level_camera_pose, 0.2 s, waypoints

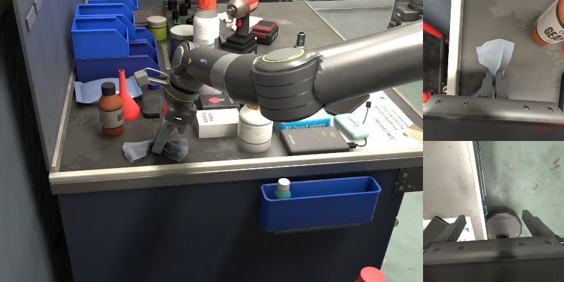R 548 504 1228, 0 100 0, 99 0 15, 110. L -101 579 860, -37 93 -5, -15 0 99, 4. Camera 1496, 1 55 84, 100 -3 0
R637626557500600500599500515110 L475645465463593495485500599004

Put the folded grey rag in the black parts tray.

L475645465463593495485499599002
